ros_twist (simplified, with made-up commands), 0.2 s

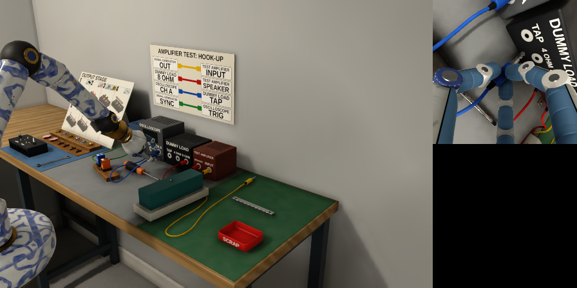R 639 285 68, 68 20 -70, 58 -73 36, 9, tips 0 -14 145, 8 5 144, -12 9 146. Base. Camera 82 -1009 631, 51 79 -35, 84 -55 -1

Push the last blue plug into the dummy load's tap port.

twist: {linear: {x: 0.050, y: 0.030, z: -0.040}, angular: {x: 0.00, y: -0.01, z: 0.07}}
gripper: {position: 0.000}
thumb: {thumb_x: 0.000, thumb_y: 0.000, thumb_z: 0.000}
index: {index_x: 0.000, index_y: 0.000, index_z: 0.000}
middle: {middle_x: 0.000, middle_y: 0.000, middle_z: 0.000}
cmd_vel: {linear: {x: 0.000, y: 0.000}, angular: {z: 0.00}}
